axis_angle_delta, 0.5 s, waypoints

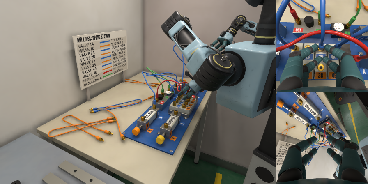R 394 -232 289, 11 64 -76, -98 17 0, 26, tips 18 -21 131, 19 21 131, -19 21 131, -19 -21 131. L 374 30 82, 58 28 -77, 47 -88 4, 14, tips 18 13 130, 19 -16 130, -19 -7 130, -19 9 130. Base. Camera -250 705 495, 79 -47 -40, -52 -85 -2

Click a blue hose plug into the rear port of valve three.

right position: 0.0 0.0 0.0; gripper: 2.6; middle: 0.0 -0.1 0.0; ring: 0.0 0.0 0.0
left position: 0.0 0.0 0.0; gripper: 2.6; thumb: 0.0 0.8 0.1; index: 0.0 -0.5 0.1; middle: 0.0 -1.3 0.1; ring: 0.0 1.1 0.1
base: 0.0 0.0 0.0
